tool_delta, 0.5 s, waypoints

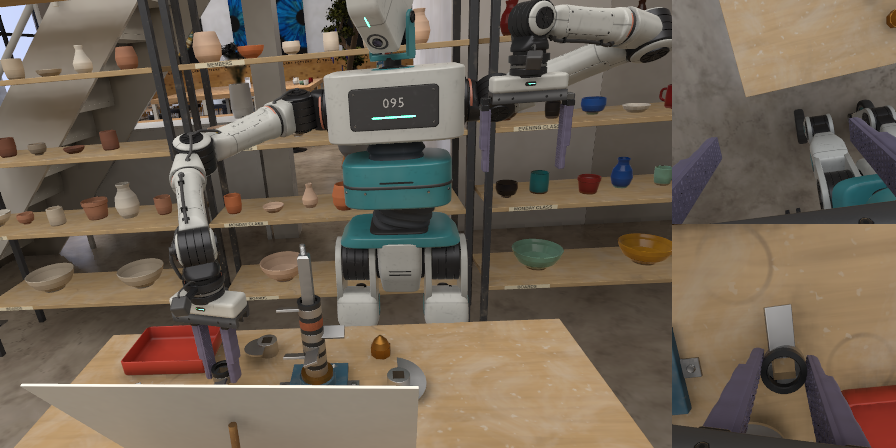R -257 539 689, 0 100 0, -95 0 30, 41. L 348 229 865, 0 100 0, -99 0 14, 128. Base. Camera 587, -3 35 94, 100 8 0

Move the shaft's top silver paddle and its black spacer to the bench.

R501502533500501500489 L500500500 B500500500
